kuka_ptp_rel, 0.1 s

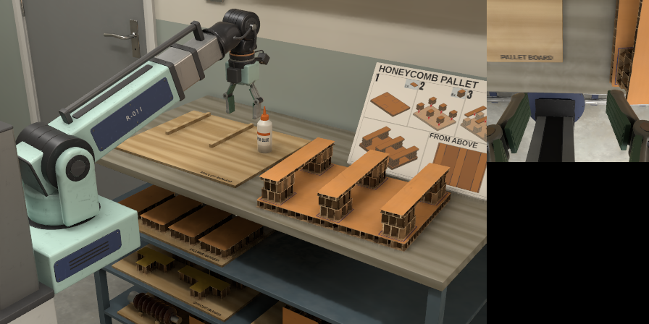R joints 7 108 55 55 0 -108 -11, 588 -66 212, 0 0 -100, 8 -100 0, 70. Torso joints 622. Camera -731 -1151 843, 70 58 -41, 63 -78 -2

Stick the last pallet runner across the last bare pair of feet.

; hold
